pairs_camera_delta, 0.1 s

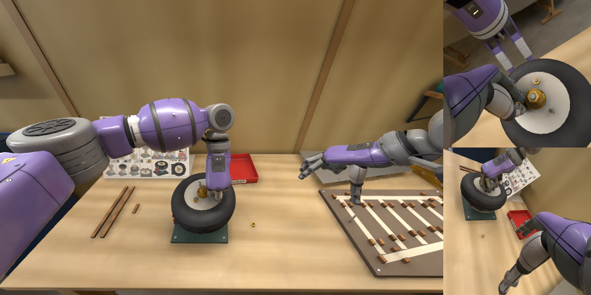R 266 97 372, 0 82 57, -71 -40 58, 96, tips 15 -12 123, 23 106 124, 6 106 125, -10 40 66. L -22 130 454, -2 65 76, -6 -76 65, 3, tips 17 -38 124, 24 -54 125, 6 -57 125, -10 -43 56. Base. Head 0 34. Camera 1360, 0 -83 -56

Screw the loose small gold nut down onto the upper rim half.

R: position x=+1 y=+0 z=+0 thumb thumb_x=+0 thumb_y=+0 thumb_z=+0 index index_x=+0 index_y=+0 index_z=+0 middle middle_x=+1 middle_y=+0 middle_z=+0 ring ring_x=+0 ring_y=+0 ring_z=+0 | L: position x=+2 y=+0 z=+1 rotation rx=+0.0 ry=-1.7 rz=-1.1 grip=-1 thumb thumb_x=+0 thumb_y=+0 thumb_z=-1 index index_x=+0 index_y=-1 index_z=+0 middle middle_x=+0 middle_y=-1 middle_z=+0 ring ring_x=+0 ring_y=+0 ring_z=+0 | base forward=+0 left=+0 turn_left=+0.0
